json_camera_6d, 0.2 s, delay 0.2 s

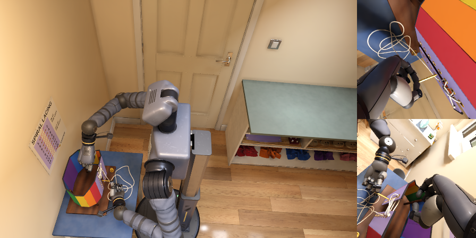R -449 239 1358, -15 58 80, -4 81 -59, 6, tips 17 32 106, 18 62 108, 7 44 74, -9 40 66, -22 39 59. L -382 347 1481, -29 -90 33, 16 -39 -91, 0, tips 17 -37 107, 19 -52 108, 7 -44 67, -10 -41 60, -21 -40 54. Base. Camera 1600, 7 -61 -79
{"right": {"position": [-0.449, 0.239, 1.358], "rotation": [0.988, 0.120, 0.093, -0.042, 0.808, -0.587], "gripper": 0.006, "thumb": [0.017, 0.032, 0.106], "index": [0.018, 0.062, 0.108], "middle": [0.007, 0.044, 0.074], "ring": [-0.009, 0.040, 0.066], "little": [-0.022, 0.039, 0.059]}, "left": {"position": [-0.382, 0.347, 1.481], "rotation": [-0.941, 0.213, -0.262, 0.164, -0.390, -0.906], "gripper": 0.000, "thumb": [0.017, -0.037, 0.107], "index": [0.019, -0.052, 0.108], "middle": [0.007, -0.044, 0.067], "ring": [-0.010, -0.041, 0.060], "little": [-0.021, -0.040, 0.054]}, "base": [0.000, 0.000, 0.000]}

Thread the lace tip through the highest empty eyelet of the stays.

{"right": {"position": [-0.450, 0.239, 1.358], "rotation": [0.988, 0.121, 0.093, -0.043, 0.808, -0.588], "gripper": 0.006, "thumb": [0.017, 0.032, 0.106], "index": [0.018, 0.062, 0.108], "middle": [0.007, 0.044, 0.073], "ring": [-0.009, 0.040, 0.066], "little": [-0.021, 0.039, 0.059]}, "left": {"position": [-0.382, 0.347, 1.481], "rotation": [-0.941, 0.214, -0.261, 0.162, -0.392, -0.906], "gripper": 0.000, "thumb": [0.018, -0.040, 0.105], "index": [0.020, -0.048, 0.106], "middle": [0.006, -0.044, 0.067], "ring": [-0.010, -0.042, 0.060], "little": [-0.021, -0.041, 0.054]}, "base": [0.000, 0.000, 0.000]}
